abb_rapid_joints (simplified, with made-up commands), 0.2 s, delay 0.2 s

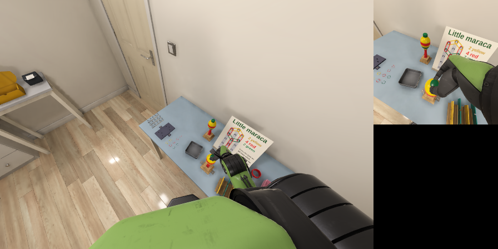R joints -27 15 135 -77 69, 331 -205 214, 16 39 -91, 64 -74 -20, 9, tips 15 30 124, 15 64 125, 7 44 66, -10 41 58. Torso joints 898. Base. Head -12 55. Camera 120 -15 863, 56 -12 -82, -21 -98 0
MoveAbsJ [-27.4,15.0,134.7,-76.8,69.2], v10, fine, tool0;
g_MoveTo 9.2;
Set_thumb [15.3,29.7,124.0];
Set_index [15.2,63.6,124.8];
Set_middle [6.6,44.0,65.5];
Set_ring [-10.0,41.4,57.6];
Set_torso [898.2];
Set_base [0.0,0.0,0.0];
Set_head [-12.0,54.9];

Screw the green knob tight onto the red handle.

MoveAbsJ [-29.1,15.9,134.9,-74.0,74.0], v60, fine, tool0;
g_MoveTo 0.0;
Set_thumb [16.2,36.2,122.5];
Set_index [15.7,58.2,123.3];
Set_middle [6.6,45.0,62.7];
Set_ring [-10.0,42.6,56.2];
